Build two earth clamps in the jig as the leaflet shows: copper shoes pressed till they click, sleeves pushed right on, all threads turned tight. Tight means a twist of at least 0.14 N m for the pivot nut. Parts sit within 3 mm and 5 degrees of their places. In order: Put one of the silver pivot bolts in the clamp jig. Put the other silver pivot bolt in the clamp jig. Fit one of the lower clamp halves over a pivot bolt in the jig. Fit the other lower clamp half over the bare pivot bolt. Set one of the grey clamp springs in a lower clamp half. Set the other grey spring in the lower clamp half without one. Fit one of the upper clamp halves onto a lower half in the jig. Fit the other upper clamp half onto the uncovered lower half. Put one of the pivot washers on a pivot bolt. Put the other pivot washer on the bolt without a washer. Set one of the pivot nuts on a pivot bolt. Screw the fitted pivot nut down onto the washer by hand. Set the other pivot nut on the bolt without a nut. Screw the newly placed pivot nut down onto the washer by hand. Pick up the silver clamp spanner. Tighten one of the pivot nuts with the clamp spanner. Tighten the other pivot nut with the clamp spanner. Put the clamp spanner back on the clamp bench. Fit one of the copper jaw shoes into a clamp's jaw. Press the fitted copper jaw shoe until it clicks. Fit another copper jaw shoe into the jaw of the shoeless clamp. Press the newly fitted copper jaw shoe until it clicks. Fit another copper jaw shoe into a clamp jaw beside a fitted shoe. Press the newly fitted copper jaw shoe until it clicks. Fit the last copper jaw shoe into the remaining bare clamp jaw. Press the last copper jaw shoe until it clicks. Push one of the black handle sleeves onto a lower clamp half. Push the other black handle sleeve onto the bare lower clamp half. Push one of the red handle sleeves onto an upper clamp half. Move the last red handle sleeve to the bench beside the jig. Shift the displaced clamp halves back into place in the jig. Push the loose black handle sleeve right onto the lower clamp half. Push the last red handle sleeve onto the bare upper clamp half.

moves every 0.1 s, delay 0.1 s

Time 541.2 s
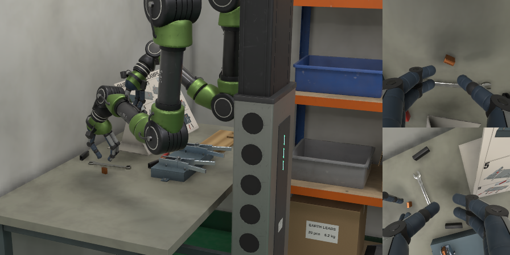C516 R442643788476597508563509577019t500481646i512518647m488518646e532629756 L423673751513598514410506543032t500525646i512476647m488476646e479629664

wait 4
R501500498 L500499498
hold
hold
R500500499
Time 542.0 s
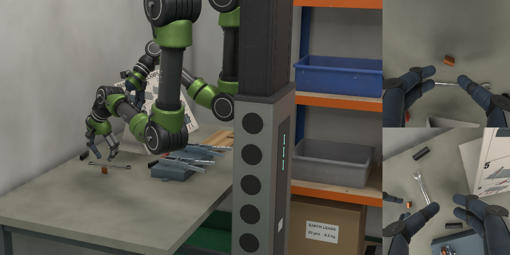C516 R442643788476597508563509577019t500481646i512518647m488518646e532629755 L423673751513598515410506543032t500525646i512476647m488476646e479629664

hold
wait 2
R501499499 L500505500
L500511500
L500517500
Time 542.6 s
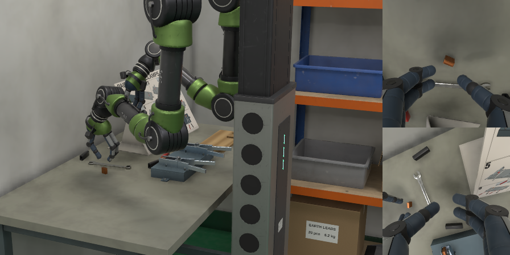C516 R442643788476597508563509577019t500481646i512518647m488518646e532629755 L423675751513598514410506543032t500525646i512476647m488476646e479629664

L500519500
L501519499
L501517499
L501514499
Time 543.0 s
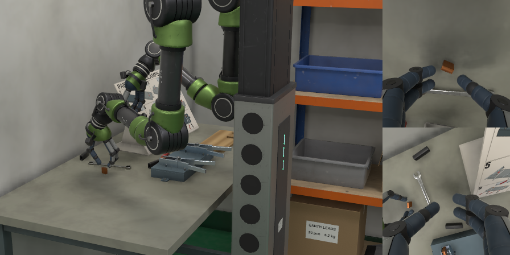C516 R442643788476597508563509577019t500481646i512518647m488518646e532629755 L423681751513598514410506543032t500525646i512476647m488476646e479629664

L500509500
L500505500
hold
hold
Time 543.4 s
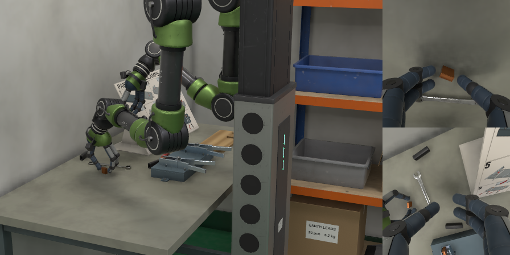C516 R442643787476597508563509577019t500481646i512518647m488518646e532629755 L423684751513598514410506543032t500525646i512476647m488476646e479629664

Lt500495500i500505500m500504500
Lt500494500i500506500m500505500
Lt500494500i500506500
Lt500494500i500506500m500505500
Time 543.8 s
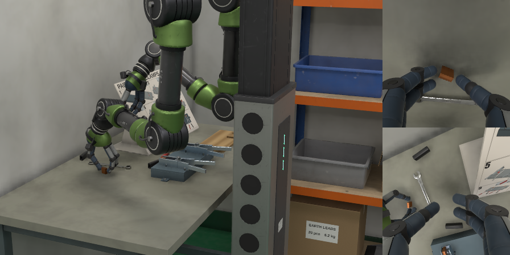C516 R442643787476597508563509577019t500481646i512518647m488518646e532629755 L423684751513598515410506543022t500520646i512481647m488480646e479629664

Lt500494500i500506500m500505500
Lt500494500i500506500m500505500
Lt500499499i500501499m500505500
Lt500500499m500505500
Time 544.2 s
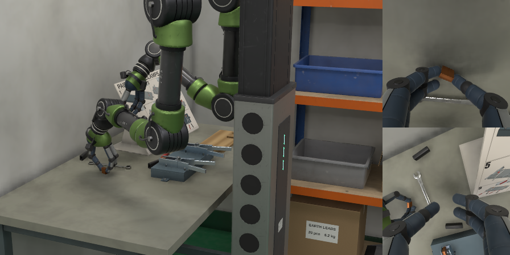C516 R442643788476597508563509577019t500481646i512518647m488518646e532629755 L423684751513598515410506543014t500516646i512484648m488485646e479629664

L501500499m500505500
Lm500505500
Lm500505500
Lm500505500
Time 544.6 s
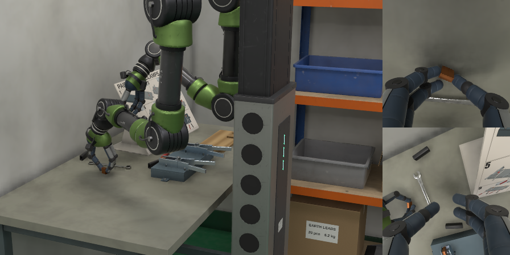C516 R442643788476597508563509577019t500481646i512518647m488518646e532629755 L423684751513598514410506543013t500517645i512483647m488490647e479629664

Lm500505500
Lt500495499i500504499m500502499
Lt500490496i500508497m500505497
Lt500487495i500511496m500506496
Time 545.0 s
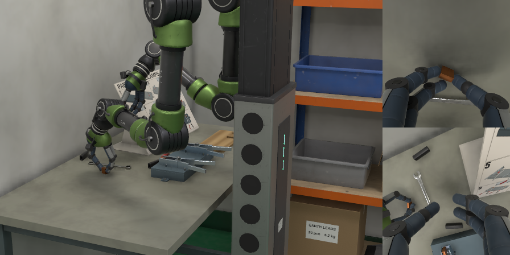C516 R442643788476597508563509577019t500481646i512518647m488518646e532629755 L423684751513598514410506543009t500516645i512484647m488495646e479629664

Lt500489495
L501496499t500491496i500513495m500504498
L501493499t500492497i500514495
L501487499
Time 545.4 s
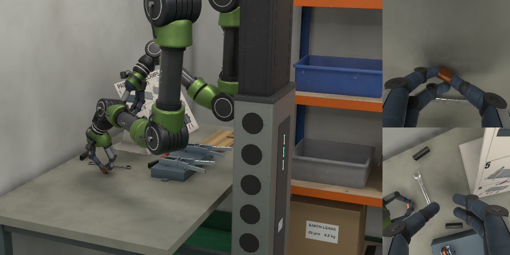C516 R442643788476597508563509577019t500481646i512518647m488518646e532629755 L423683751513598514410506543003t500512644i512483647m488500643e479629664

L500483500
L500482500
L500484500
L501489499
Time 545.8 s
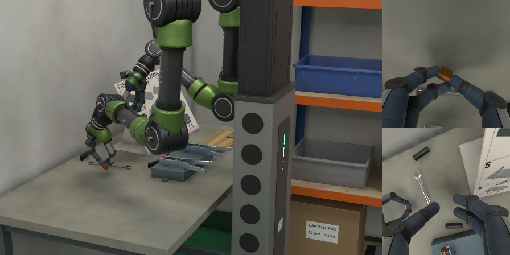C516 R442643787476597508563509577019t500481646i512518647m488518646e532629755 L423678751513598515410506543003t500512644i512483647m488501643e479629664

hold
hold
hold
L509490499500499499500
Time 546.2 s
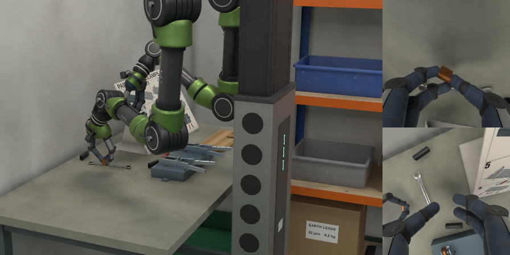C516 R442643788476597508563509577019t500481646i512518647m488518646e532629755 L423676751513598515410506543003t500512644i512483647m488501643e479629664

L521480500500496498500
L539470500499492498500
L555467500498489497500
L566474500497486497500
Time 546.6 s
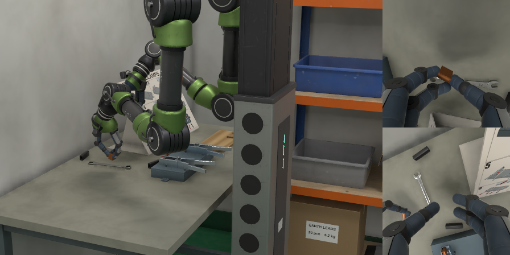C516 R442643788476597508563509577019t500481646i512518647m488518646e532629755 L433668751514598515407508536003t500512644i512483647m488501643e482629662

L572485500496485496500
L573494500496484496500i500515494
L572499500496484496500
L567504500496486496500
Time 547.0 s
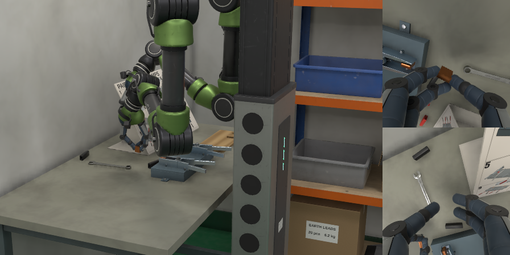C516 R442643788476597508563509577019t500481646i512518647m488518646e532629756 L461665751515598513402513515003t500512644i512483647m488501643e484629659

L558507500497488496500
L541512499498492497500
L524515499499495498500
L511512499
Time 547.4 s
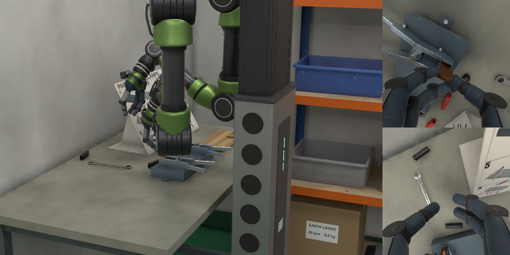C516 R442643788476597508563509577019t500481646i512518647m488518646e532629756 L473668750517598512401516506003t500512644i512483647m488501643e485629658

hold
Lt500493498i500515494
hold
hold
